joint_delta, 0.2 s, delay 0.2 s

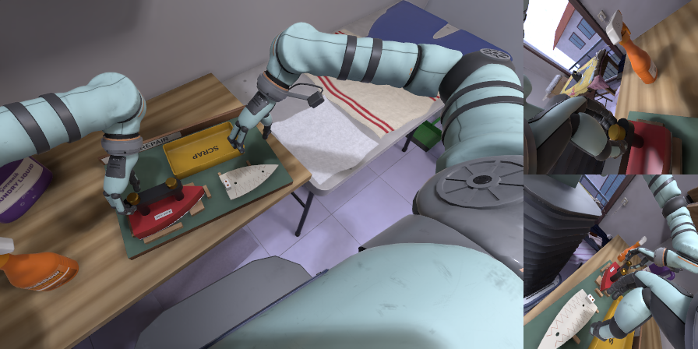R joints 47 69 -48 111 127 -76 -31, 396 -201 179, 0 -1 -100, -7 100 -1, 51, tips 13 8 104, 18 71 105, 4 71 105. L joints 85 25 -88 75 156 -132 -102, 412 77 137, -1 -1 -100, 80 -60 0, 30, tips 13 -18 104, 18 -61 105, 3 -61 105. Torso joints 307. Base. Camera 88 -37 621, 43 -27 -86, -49 -87 3

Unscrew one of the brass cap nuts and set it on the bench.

R502501500501501499502500t500500500i500500500m500500500 L518495475660318425236501t500500500i500500500m500500500 T499 B500500500
